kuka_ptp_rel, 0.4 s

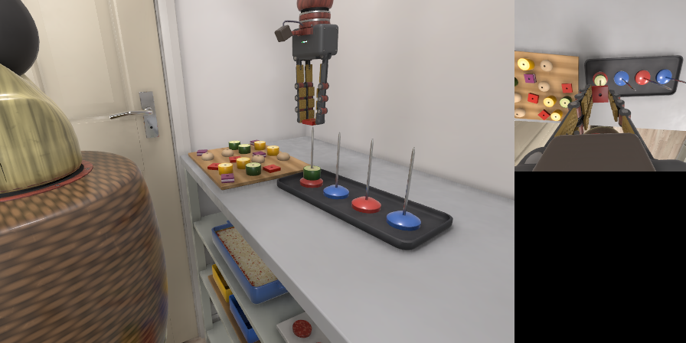R joints 16 11 26 96 0 46 -1, 556 -147 177, 1 -1 -100, -25 -97 0, 33. Torso joints 265. Camera -20 -510 279, 69 65 -33, 68 -74 -3

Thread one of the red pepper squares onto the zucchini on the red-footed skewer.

PTP_REL {A1 0.34, A2 1.96, A3 1.52, A4 -0.19, A5 0.68, A6 -3.15, A7 -0.34}
GRIP(30.8)
